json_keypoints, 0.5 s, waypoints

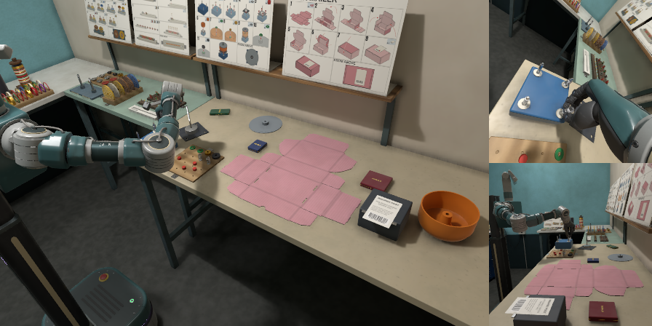R 566 -98 106, 0 0 -100, 26 97 0, 5, tips 15 35 124, 24 55 125, 6 57 125, -10 43 56, -22 42 51. Base. Camera -199 -1174 834, 60 53 -60, 60 -79 -9
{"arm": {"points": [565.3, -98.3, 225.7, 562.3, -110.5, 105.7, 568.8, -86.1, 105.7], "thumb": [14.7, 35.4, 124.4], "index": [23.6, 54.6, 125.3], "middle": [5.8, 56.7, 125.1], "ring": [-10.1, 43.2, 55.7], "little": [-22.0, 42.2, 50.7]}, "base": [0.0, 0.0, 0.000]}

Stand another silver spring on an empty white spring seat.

{"arm": {"points": [564.8, -97.6, 206.3, 562.7, -107.8, 86.3, 567.7, -88.5, 86.2], "thumb": [16.0, 46.4, 120.3], "index": [22.1, 48.3, 123.6], "middle": [5.7, 51.7, 123.0], "ring": [-10.2, 43.5, 55.6], "little": [-21.2, 41.4, 51.4]}, "base": [0.0, -0.1, 0.000]}
